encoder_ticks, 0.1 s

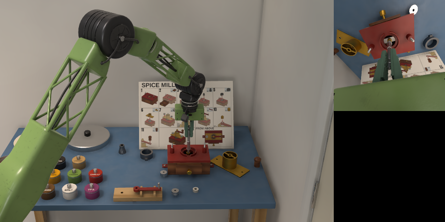R joints 5 39 92 0 49 -43, 903 -78 141, 0 0 -100, -61 79 0, 8. Torso joints 565. Base. Camera -285 -900 1002, 70 55 -46, 61 -79 -1
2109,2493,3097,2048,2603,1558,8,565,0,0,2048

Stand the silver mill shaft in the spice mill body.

2108,2495,3101,2048,2597,1559,0,565,0,0,2048
